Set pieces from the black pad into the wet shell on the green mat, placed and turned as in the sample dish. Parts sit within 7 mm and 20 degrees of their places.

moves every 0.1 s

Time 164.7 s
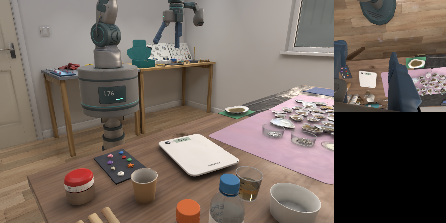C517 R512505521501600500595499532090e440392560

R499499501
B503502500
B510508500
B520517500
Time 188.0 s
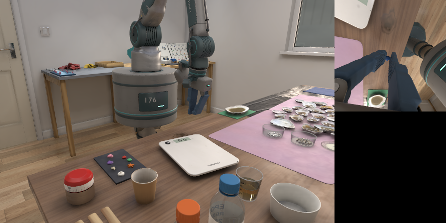C517 R529567462493599511435487575011e511414481

R545499540499453500500
R545499540499454500500
R545499540500454501500
R545499539500454501500
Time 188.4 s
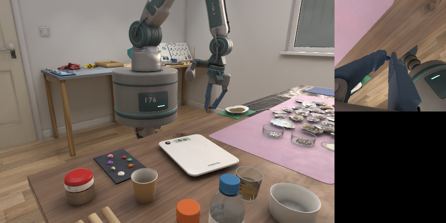C517 R547567478486599502403486520011e527414495

R545500539500453502500
R545500540500454501500
R547501542500456502500
R549503542500460502500
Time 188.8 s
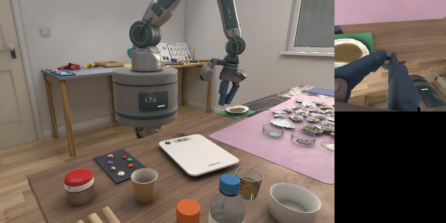C517 R566567494485598492410483459011e539416511

R549505542500467502500
R546507540500475501500
R539508535501484500500
R531509528501492500500
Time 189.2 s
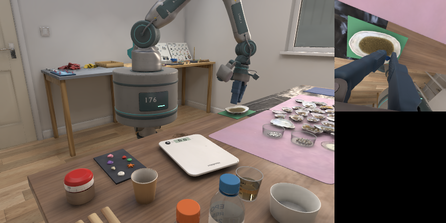C517 R584570509485598487429480433011e549422524

R522508520501497499500
R514506513500499499500
R506504507
R501503503
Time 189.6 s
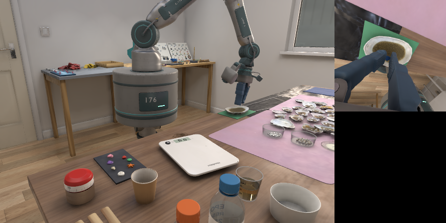C517 R590573514486598486430480431011e553426528

R498502501
R497501500
hold
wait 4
R498498500
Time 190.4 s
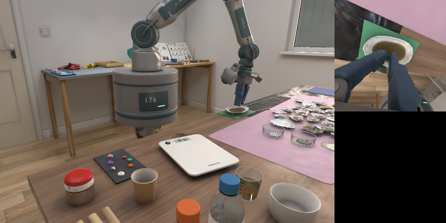C517 R589574514486598487430481431011e554427528

hold
R498499500
hold
hold
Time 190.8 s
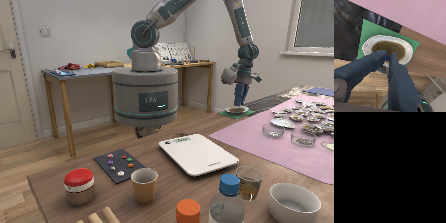C517 R589574514486598487430481431011e554427528

hold
R497502502500501500500
R496505503
R494508504500501500500
R494508503
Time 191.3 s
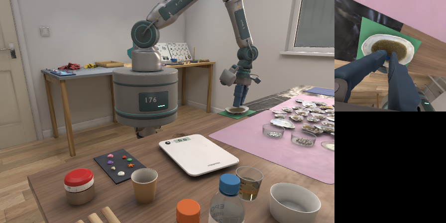C517 R588575514486598487429481432011e555428528

R495506502
R498503501500500500503
R499501500
hold
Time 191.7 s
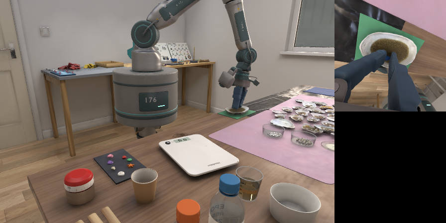C517 R587578515486598487429481432014e556429528

hold
hold
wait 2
R499496501500500500504
R498494500
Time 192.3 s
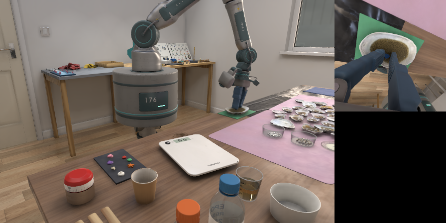C517 R587578515486598487429481432018e555429528

R494491495
R489489489500501500506
R481485480500502499500
R474483472500504499500
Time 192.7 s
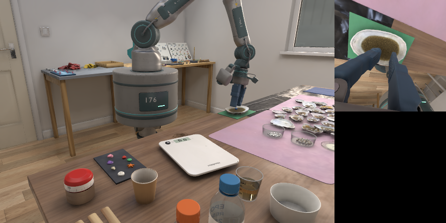C517 R582573509486598487428481434024e552425525

R465482462500508499500
R459483455500512500497
R454487450500518500500
R452490448499523499500
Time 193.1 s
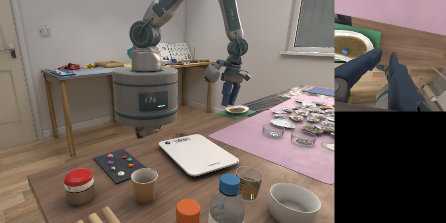C517 R565568491485599491416483449021e542418513

R451494447499528499500
R451496447499531499500
R451498446499533499500
R452498446499533499500
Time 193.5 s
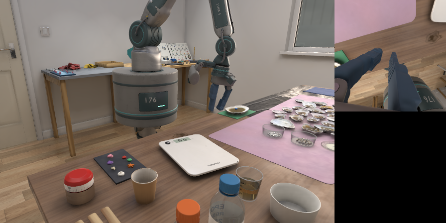C517 R549567472485599497403485482021e529415496

R452499446499533499500
R452499446499533500500
R451499447499534500500
R451499446499534500500
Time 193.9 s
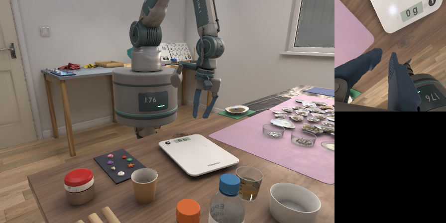C517 R527567448487599504407487533021e515416480

R451499446499534499500
R452500446498533500500
R452500446498533500500
R452500446499533500500
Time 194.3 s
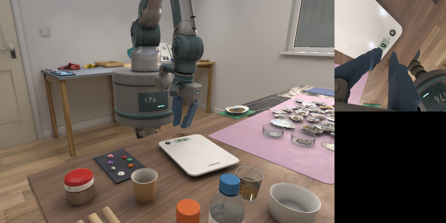C517 R508567426492599508431488572021e500420468

R452500445499534500500
R452501445499533500500
R453504446499530500500
R453507447499526500500
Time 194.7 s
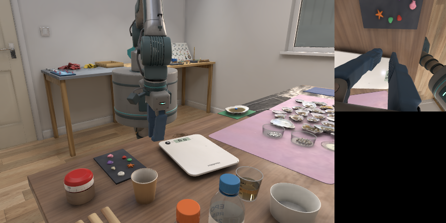C517 R488568404497599511468488594021e485428457

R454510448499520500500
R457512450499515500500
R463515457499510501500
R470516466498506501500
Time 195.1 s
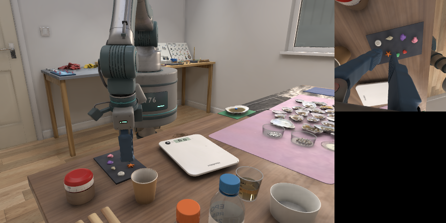C517 R471573386499599512487488598021e474442448

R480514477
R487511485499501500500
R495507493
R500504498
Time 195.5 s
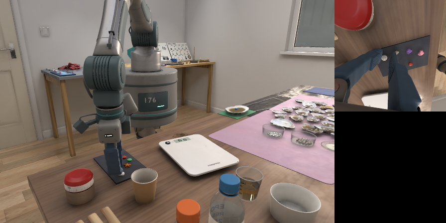C517 R466578380500599512489489599021e470450444

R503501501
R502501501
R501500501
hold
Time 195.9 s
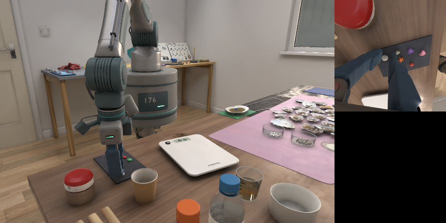C517 R467579380499599511489489599021e470451444

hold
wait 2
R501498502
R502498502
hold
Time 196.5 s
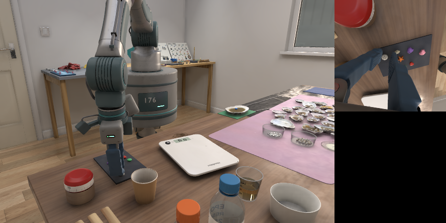C517 R467578380499599511488489599021e470450444

hold
hold
R505502502499500501500
R509505502
R508506501
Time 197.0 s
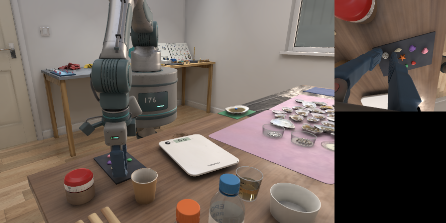C517 R469580380499599510489490599021e472451444

R503505500
R501502499
R501500498
R502499496
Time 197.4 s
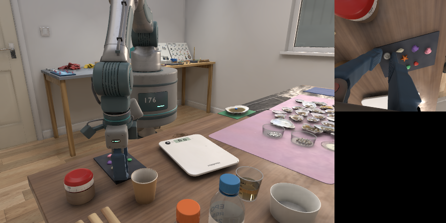C517 R470581379499599510489490599021e472452443

R501499496
R501499495
R501499495
R501499496
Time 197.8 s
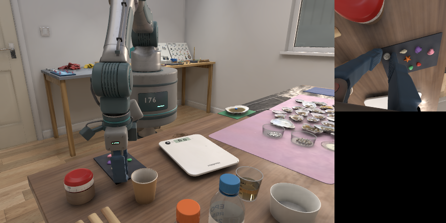C517 R470581377499599510489490599021e472454442

R501499498
R501498500
R501497501
R501494502
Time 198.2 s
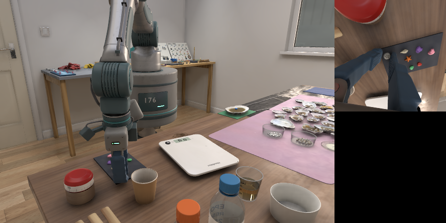C517 R470581377499599510489490599021e472454442

R500492502500499500505
R496490504500496500500
R492491507500492501500
R489492509501485501500
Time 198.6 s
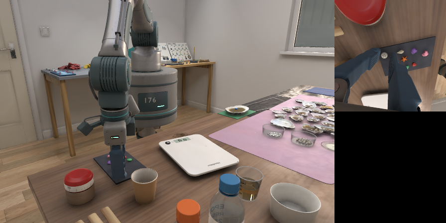C517 R468578378497599510481490598026e472451443

R488494510502478501496
R486496511503475501500
R486498511503476501500
R487498510503481501500
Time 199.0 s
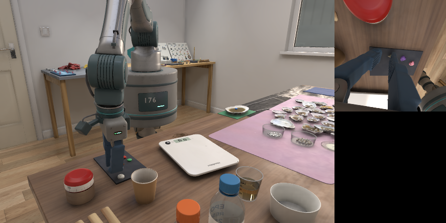C517 R463577382493599512450486586022e471449444

R489499509502488501500
R494500506501494501500
R499502505
hold
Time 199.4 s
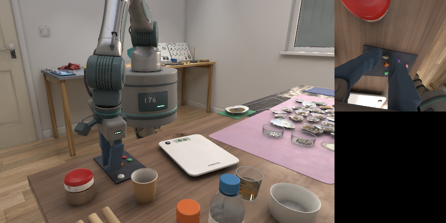C517 R460578384491599513444484581022e470448445

R501501502
hold
hold
hold
R501502504
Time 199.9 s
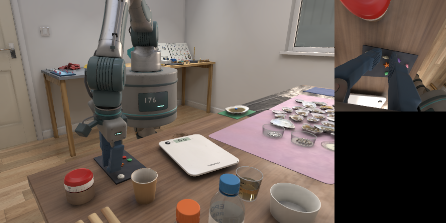C517 R460578384491599513444484581022e470449444

R502505506
R502507505
R502505501
hold
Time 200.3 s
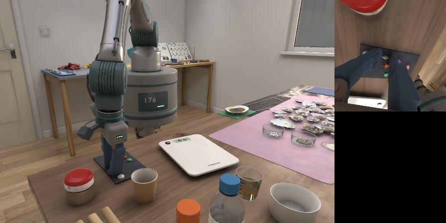C517 R461581385491599513444484581022e470450444

R501500500
R501499500
R501499500499500500492
hold
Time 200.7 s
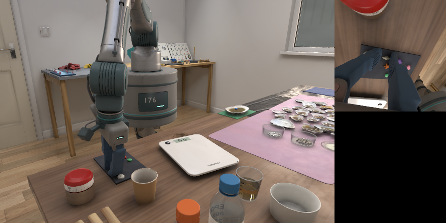C517 R461581385491599513444484581020e470450444

R501500501
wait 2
R501499501500500500496
R501496501
R501491501
